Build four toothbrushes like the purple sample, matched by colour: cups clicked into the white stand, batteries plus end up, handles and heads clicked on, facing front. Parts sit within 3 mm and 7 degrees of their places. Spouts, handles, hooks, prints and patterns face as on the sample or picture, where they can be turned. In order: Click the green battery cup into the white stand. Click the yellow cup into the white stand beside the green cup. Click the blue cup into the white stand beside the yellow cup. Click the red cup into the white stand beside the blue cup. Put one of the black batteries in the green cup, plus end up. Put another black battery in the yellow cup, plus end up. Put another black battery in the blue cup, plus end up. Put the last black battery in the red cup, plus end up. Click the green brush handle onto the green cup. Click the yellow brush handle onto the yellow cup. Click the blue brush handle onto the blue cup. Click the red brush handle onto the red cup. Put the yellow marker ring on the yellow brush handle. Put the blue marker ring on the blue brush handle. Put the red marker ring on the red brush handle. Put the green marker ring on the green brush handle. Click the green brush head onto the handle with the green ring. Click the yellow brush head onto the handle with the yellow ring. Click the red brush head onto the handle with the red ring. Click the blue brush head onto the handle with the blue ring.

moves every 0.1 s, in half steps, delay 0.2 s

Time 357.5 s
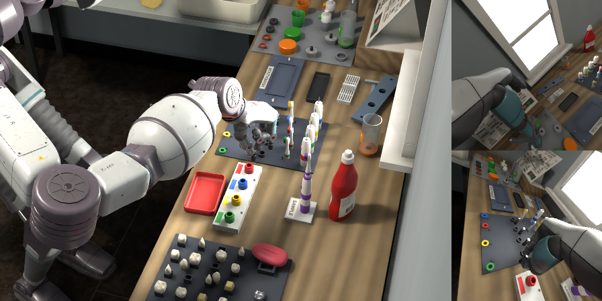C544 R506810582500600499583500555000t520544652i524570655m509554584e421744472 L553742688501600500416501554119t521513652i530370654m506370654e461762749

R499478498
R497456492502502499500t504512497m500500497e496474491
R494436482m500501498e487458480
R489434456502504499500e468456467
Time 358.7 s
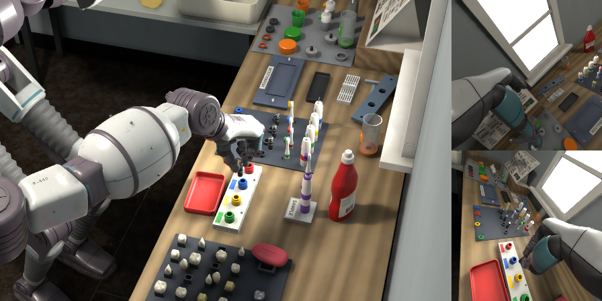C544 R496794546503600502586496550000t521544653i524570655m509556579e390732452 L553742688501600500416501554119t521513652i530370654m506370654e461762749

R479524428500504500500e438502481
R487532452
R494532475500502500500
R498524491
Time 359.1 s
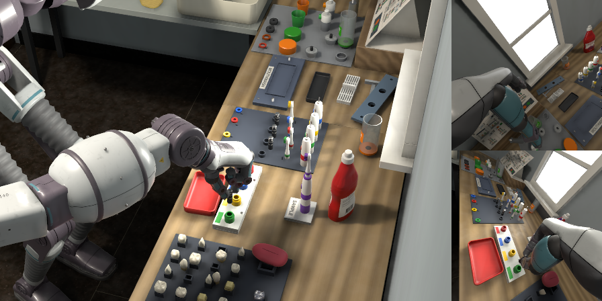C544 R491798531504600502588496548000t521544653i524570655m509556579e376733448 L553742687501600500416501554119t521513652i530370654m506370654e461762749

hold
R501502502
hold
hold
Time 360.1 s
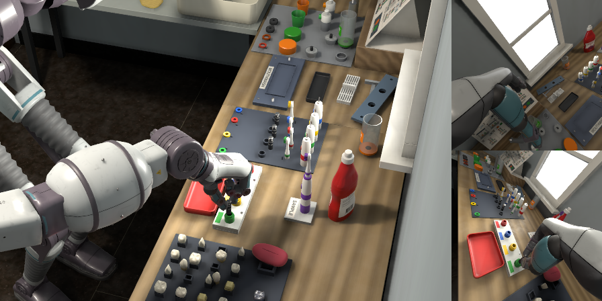C544 R491802530505600503588495548000t521544653i524570655m509556579e375735448 L553742688501600500416501554119t521513652i530370654m506370654e461762749

R500512500
R500510500
R500510500
R500510500
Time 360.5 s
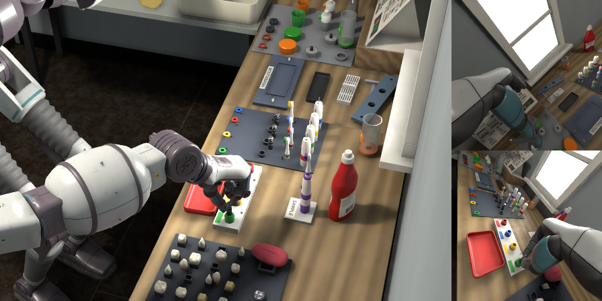C544 R491804530505600503588494548000t521544653i524570655m509556579e375736448 L553742688501600500416501554119t521513652i530370654m506370654e461762749

R500510500
R500510500
R500512500
R500512500t505512496
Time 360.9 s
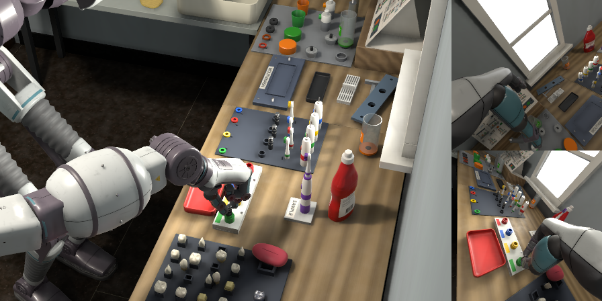C544 R491806530505600503588494548000t521544653i524570655m509556579e375738448 L553742688501600500416501554119t521513652i530370654m506370654e461762749

R500510500
R500510500
R500510500
R500508500
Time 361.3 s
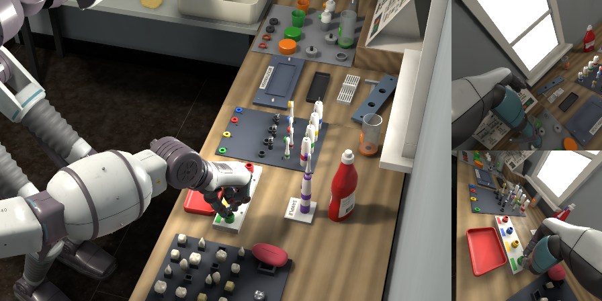C544 R492808530505600503588494548000t522544652i524570655m509556579e375739448 L553742688501600500416501554119t521513652i530370654m506370654e461762749

hold
R500500500
hold
hold
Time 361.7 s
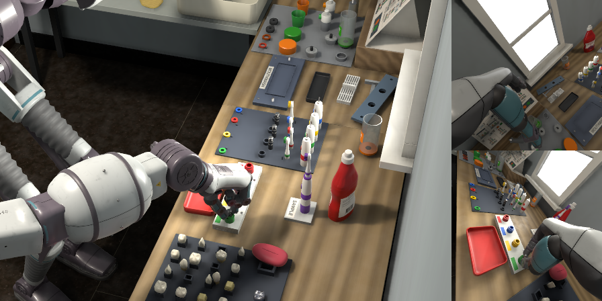C544 R492809530505600503588494548000t522544652i524570655m509556579e375739448 L553742688501600500416501554119t521513652i530370654m506370654e461762749

hold
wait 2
Rt502511497i502489496
Rt501505498i501495498
Rt501500500i499500500
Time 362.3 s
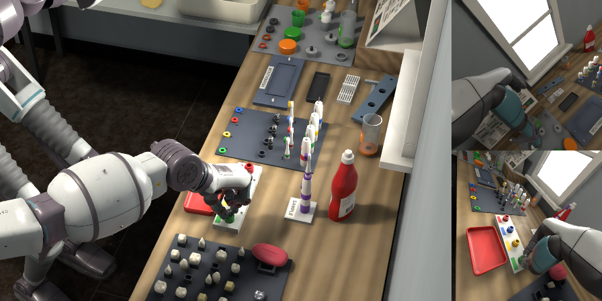C544 R492809530505600503588494548000t522544653i524570655m509556579e375739448 L553742688501600500416501554119t521513652i530370654m506370654e461762749

Rt500499500i499500500
Ri500501500
Rt500499500
Rt500499500i500501500
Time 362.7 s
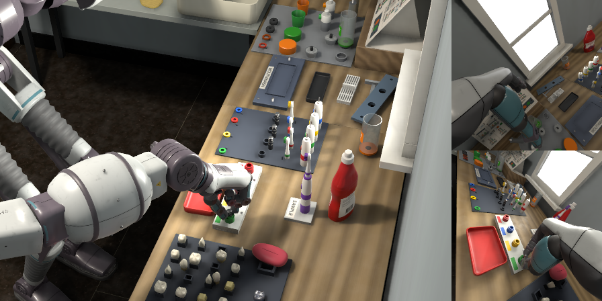C544 R492809530505600503588494548001t522543653i524572655m509556579e375739448 L553742688501600500416501554119t521513652i530370654m506370654e461762749

Rt500495500i499506500m500500502
Rt500493500i499508499m500498505
Ri499507500m500496507
Rt499499500i499502500m500499505
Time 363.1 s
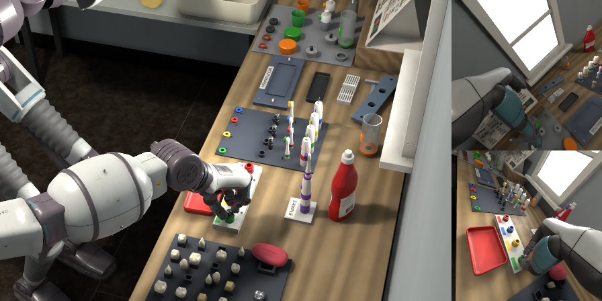C544 R492809530505600503588494548005t522540653i524575655m509556580e375739448 L553742688501600500416501554119t521513652i530370654m506370654e461762749

R500498500m500500504
R500494500i500499500m500500503
R500484500m500500503
R500474500m500500503
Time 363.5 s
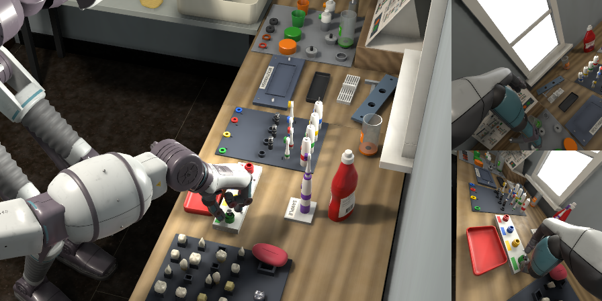C544 R492808530505600503588494548009t521537653i523579655m509554587e375739448 L553742688501600500416501554119t521513652i530370654m506370654e461762749

R504456509502498499500m500500503
R511440524502496496500m500500503
R521442552502494496500m500500503e538480507
R530460577502492496500m500501502e562490516
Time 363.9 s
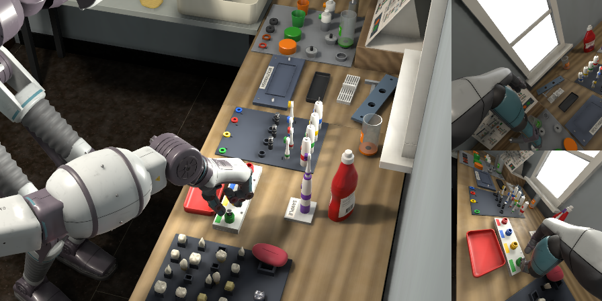C544 R492802531506600503587493548009t521537653i523579655m509553590e376736448 L553742687501600500416501554119t521513652i530370654m506370654e461762749

R538482594504492495500e576506525
R540496597504494495500m500501501e577520530
R539502598504494495500e579522536
R539504598504492495500e579524538
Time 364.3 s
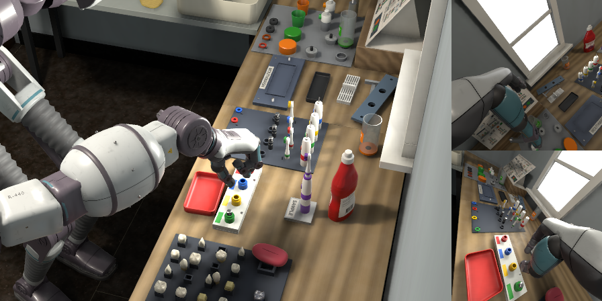C544 R499795547509599506584489553009t521537653i523579655m509554592e391737453 L553742688501600500416500554119t521513652i530370654m506370654e461762749

R539506598505492494500e577526542
R539506598505494494500e575528546
R538506597504494492500e571530552
R536510595502492493500e568532554
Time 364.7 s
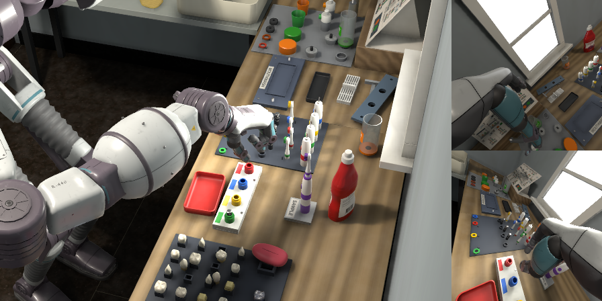C544 R508796570512599509581484557009t521537653i523579655m509554593e407741462 L553742688501600500416500554119t521513652i530370654m506370654e461762749

R531520584504494495500e557534550
R528530567504494495500e543534540
R517536542e523532528
R507532520502498496500
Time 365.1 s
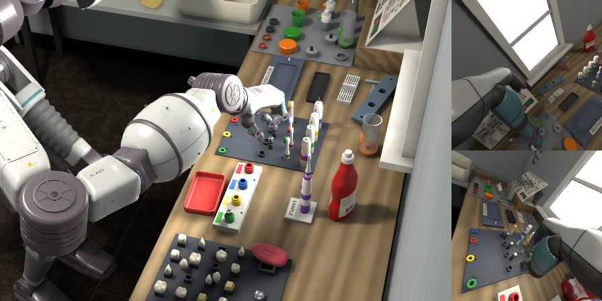C544 R515799588515598512577481560009t521537653i523579655m509554593e420748472 L553742688501600500416501554119t521513652i530370654m506370654e461762749

R501520504
R499512498
hold
hold
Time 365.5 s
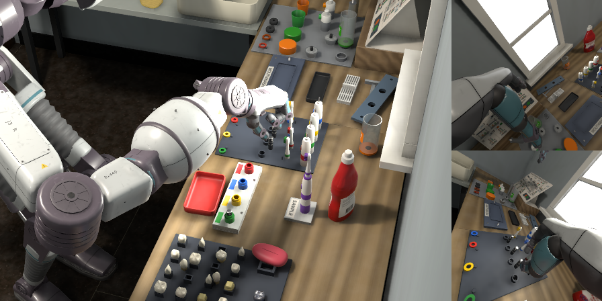C544 R516804591517598513577479561009t521537653i523579655m509554593e420752474 L553742687501600500416501554119t521513652i530370654m506370654e461762749

hold
hold
R500502500
R502506499
R503510500498498501500
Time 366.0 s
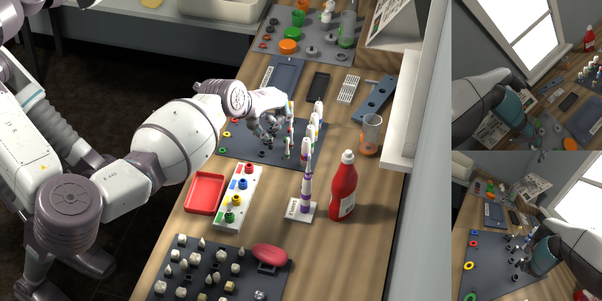C544 R516804590517598513577479561009t521537653i523579655m509554593e420752474 L553742688501600500416501554119t521513652i530370654m506370654e461762749

R501512502
R500510500
R499512498
R499510498
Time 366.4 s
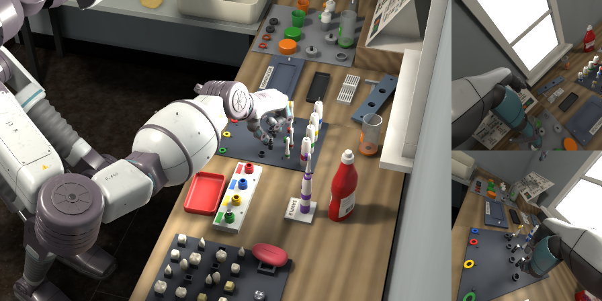C544 R516806591516598512576480562009t521537653i523579655m509554593e421753474 L553742688501600500416501554119t521513652i530370654m506370654e461762749

R498512501
R500510500
R500510500
R500508500
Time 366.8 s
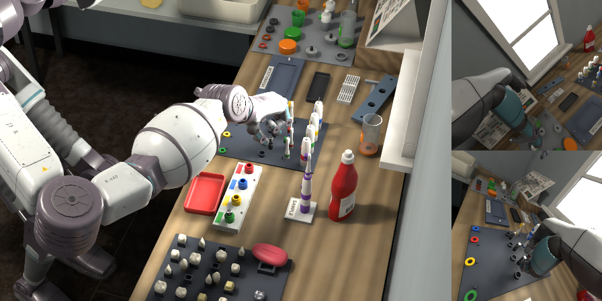C544 R516809590516598512576480562009t521537653i523579655m509554593e420754475 L553742688501600500416501554119t521513652i530370654m506370654e461762749

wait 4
Ri500498500
Rt500503500i501495500
R498500501
Ri501495500
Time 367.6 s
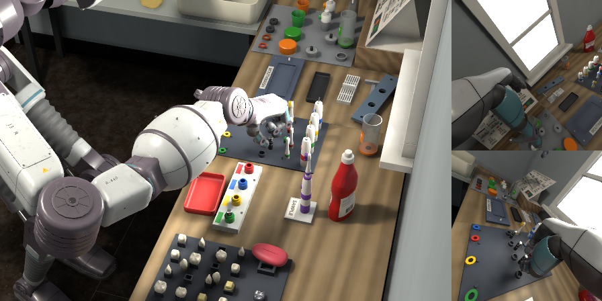C544 R516810591516598512576480561008t521538653i523578655m509554593e420755475 L553742688501600500416501554119t521513652i530370654m506370654e461762749

Rt500503500i500495500
hold
Rt500503500i500495500
Rt500500501
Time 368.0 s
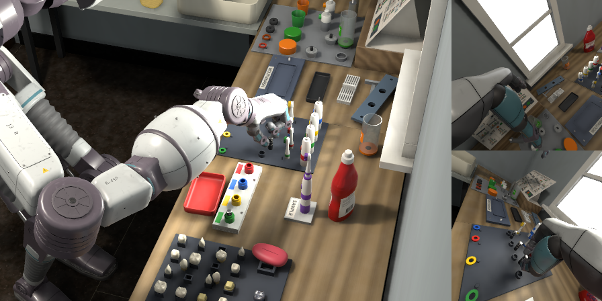C544 R516810591516598512576480561001t522541653i524572655m509554593e420755475 L553742688501600500416501554119t521513652i530370654m506370654e461762749

Rt500503499i501495498m500500499
Rt501509497i502491496m500499496
Rt501514495i502488495
Rm500500496
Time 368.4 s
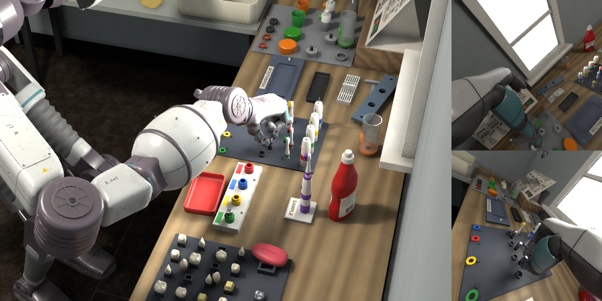C544 R516809591516598512576480561000t521541653i524569655m509554592e420755475 L553742688501600500416501554119t521513652i530370654m506370654e461762749

Rm500500496
Rm500500496
Rt502512497m500500496
R500496500m500500496
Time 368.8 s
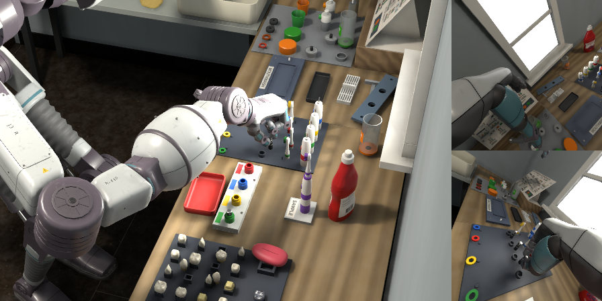C544 R516810591516598512576480561000t521543652i525569654m509554586e420755475 L553742688501600500416501554119t521513652i530370654m506370654e461762749

R500482500
R498466491500502500500m500500496
R484460462498504501500e478468471
R470462433498508501500e454462452
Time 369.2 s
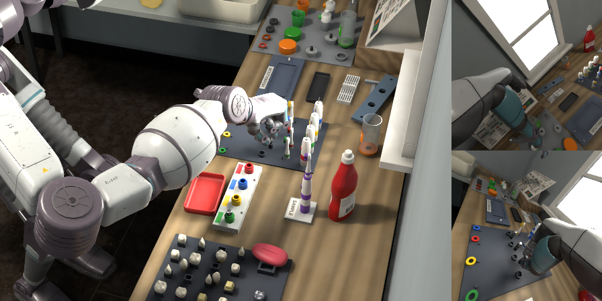C544 R516806590516598512576480561000t521543653i525569654m509554582e420753474 L553742688501600500416501554119t521513652i530370654m506370654e461762749

R462468409497510502500m500501498e436460441
R457474400498510504500e423466440
R456476398498510504500e417466442
R456478398498510504500e415466446
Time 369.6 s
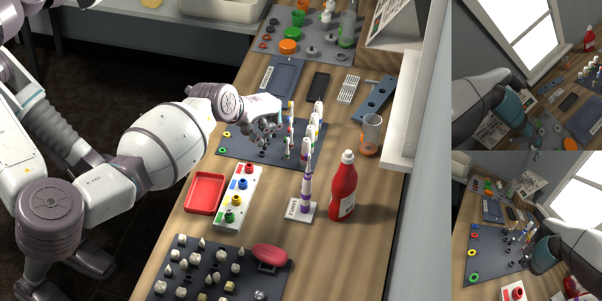C544 R509800573516598509580482557000t521543653i525569654m509555579e408746463 L553742687501600500416501554119t521513652i530370654m506370654e461762749

R456480398496510505500e416466451
R458484401496510505500e416470458
R464498415498508504500e426480468
R471514434498506504500e442492479
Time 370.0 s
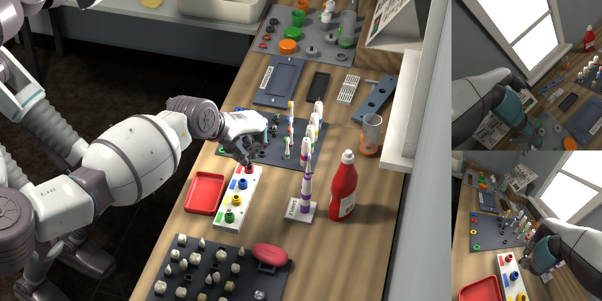C544 R500796555515599507584484551000t521543653i525569654m509555579e389739453 L553742688501600500416501554119t521513652i530370654m506370654e461762749

R484526462497504502500e467504490
R495526484
R498520497498502501500
hold
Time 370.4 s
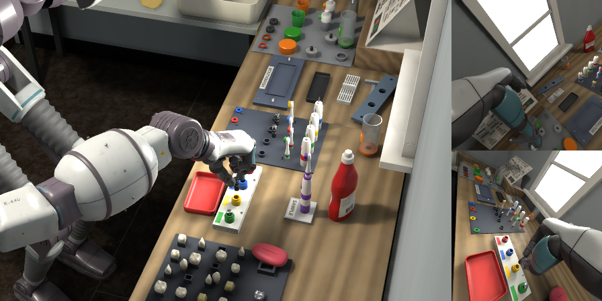C544 R495798543513599505586486548000t521543653i525569654m509555579e381740450 L553742687501600500416501554119t521513652i530370654m506370654e461762749

R500500500t503513496m500501500
hold
hold
hold
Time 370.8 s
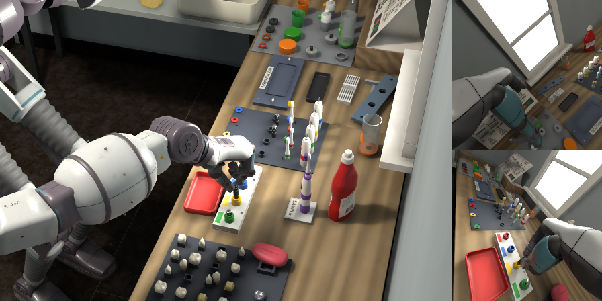C544 R495800543513599505587486548000t522543653i525569654m509556579e381740450 L553742688501600500416501554119t521513652i530370654m506370654e461762749

R500500500499500496500
R497502500500500490500
R497504500501500484500
R496504498501500482500
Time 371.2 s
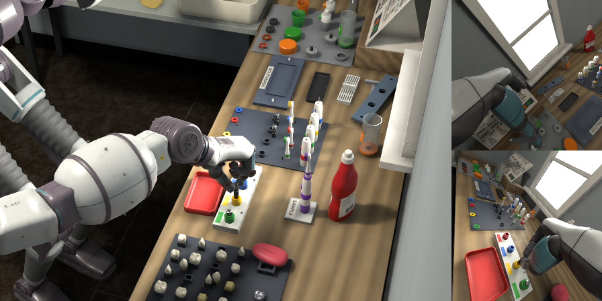C544 R495800543516599504586484548000t522543653i525569654m509556579e380741450 L553742688501600500416501554119t521513652i530370654m506370654e461762749

R497506500502500486500
R498508501
R500510500
R500512500
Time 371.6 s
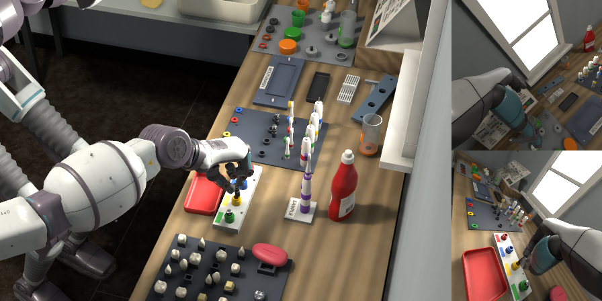C544 R495801543525597505585475547000t522543653i525569654m509556579e375746450 L553742687501600500416501554119t521513652i530370654m506370654e461762749

R500512500
R500500500
hold
hold
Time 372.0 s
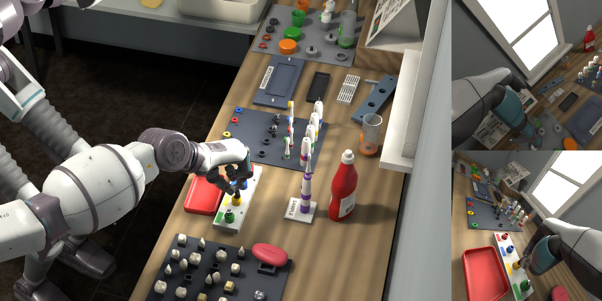C544 R495802543525597506584475547000t522543652i525569654m509556579e375747450 L553742688501600500416501554119t521513652i530370654m506370654e461762749

hold
hold
hold
R502500499
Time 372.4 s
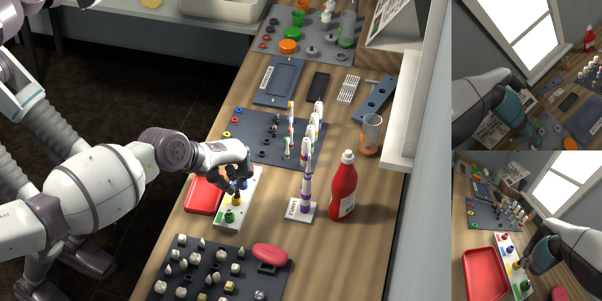C544 R495802543525597505585475547000t522543653i525569654m509556579e375747450 L553742688501600500416501554119t521513652i530370654m506370654e461762749

R502494499
R500490500
R498492501498500497500
R498496501495500496500
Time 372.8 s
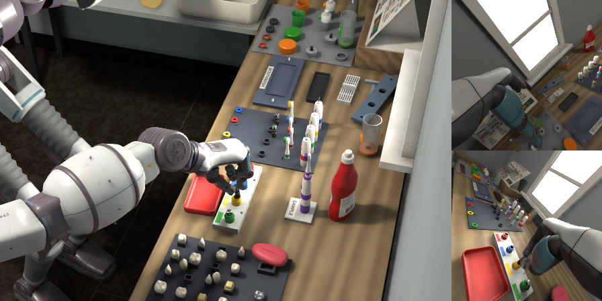C544 R495801543525597506585475547000t522543653i525569654m509556579e375746450 L553742688501600500416501554119t521513652i530370654m506370654e461762749

R498502501
R500506500
R500512500
R500512500
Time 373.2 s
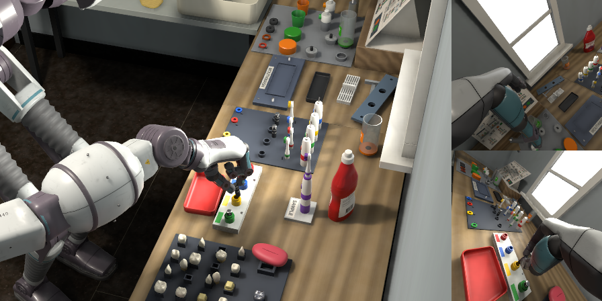C544 R495801543526596503584475548000t522543653i525569654m509556579e375747450 L553742688501600500416501554119t521513652i530370654m506370654e461762749

R500510500499500498500
R500500500500500500500
hold
hold
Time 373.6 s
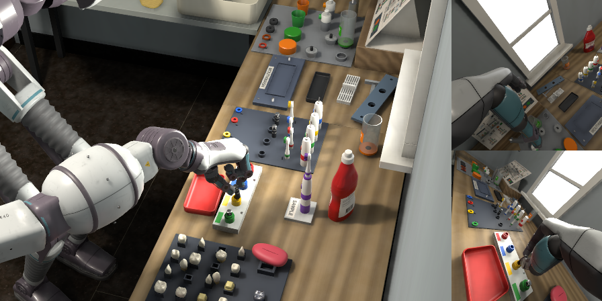C544 R495802543527596503584475548000t522543652i525569654m509556579e375748450 L553742688501600500416501554119t521513652i530370654m506370654e461762749

hold
hold
hold
R500500500
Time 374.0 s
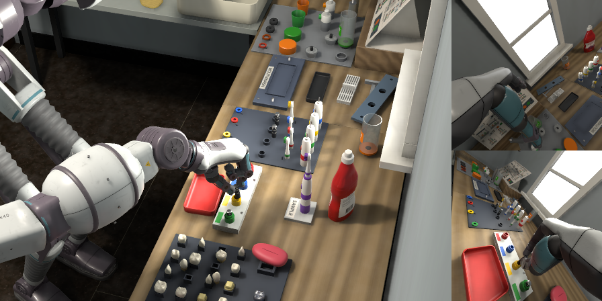C544 R495802543527596503584475548000t522543653i525569654m509556579e375748450 L553742688501600500416501554119t521513652i530370654m506370654e461762749

R500494500
R500490500499500498500
hold
hold
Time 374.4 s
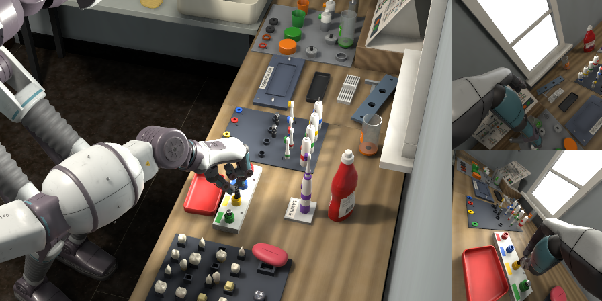C544 R495801543527596503584475548000t522543653i525569654m509556579e375747450 L553742688501600500416501554119t521513652i530370654m506370654e461762749

R500504500
R500508500
R500510500
R500510500
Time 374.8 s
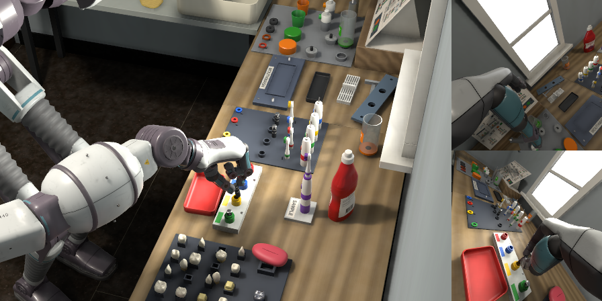C544 R495802543527596503584475548000t522543653i525569654m509556579e375748450 L553742688501600500416501554119t521513652i530370654m506370654e461762749

R500510500
R500500500
hold
hold
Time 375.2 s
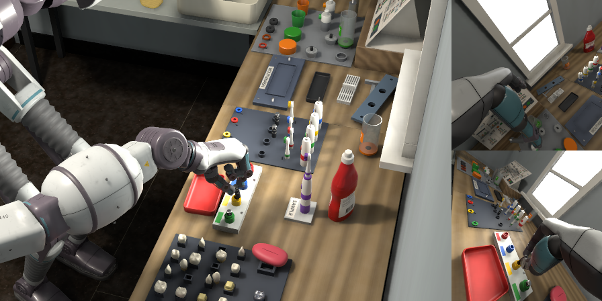C544 R495802543527596503584475548000t522543653i525569654m509556579e374748450 L553742688501600500416501554119t521513652i530370654m506370654e461762749

Ri502490497
hold
hold
R500500500
